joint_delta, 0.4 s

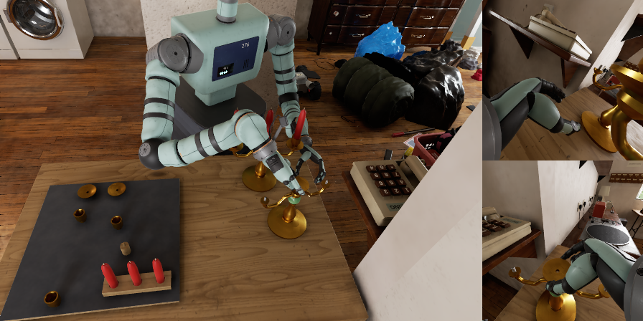R joints 47 42 -23 111 60 -92 115, 582 -147 186, 30 59 -75, 90 -44 0, 31, tips 12 9 104, 13 70 105, 5 37 53. L joints 18 12 -32 108 -1 -45 120, 515 -3 66, 45 -84 -30, -88 -47 0, 52, tips 13 -7 105, 18 -72 105, 4 -72 105. Torso joints 257. Base. Camera 884 -623 790, -53 47 -71, 61 79 7

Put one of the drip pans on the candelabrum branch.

R487496501499490517496485t501510499i500491499m500500500 Lt500500500i500500499m500500500
